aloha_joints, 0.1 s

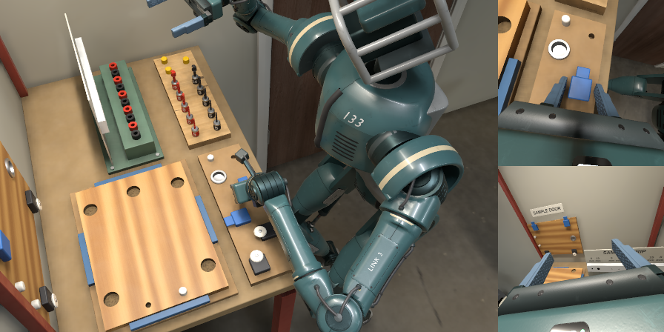R joints 32 67 20 139 -116 72 32, 417 -305 385, 98 21 -7, 21 -98 5, 110. L joints 62 33 -74 126 -108 66 -2, 323 -37 25, 0 -60 -80, -100 0 0, 51. Torso joints 341. Base. Camera 576 644 1079, -21 -56 -80, -93 36 0
[1.079, 0.573, -1.300, 2.199, -1.889, 1.150, -0.043, 0.47, 0.566, 1.163, 0.354, 2.430, -2.030, 1.254, 0.558, 1.00, 0.341, 0.000, 0.000, 0.000]

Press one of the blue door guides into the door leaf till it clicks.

[1.076, 0.574, -1.303, 2.198, -1.893, 1.146, -0.046, 0.10, 0.566, 1.163, 0.355, 2.430, -2.031, 1.254, 0.558, 1.00, 0.341, 0.000, 0.000, 0.000]
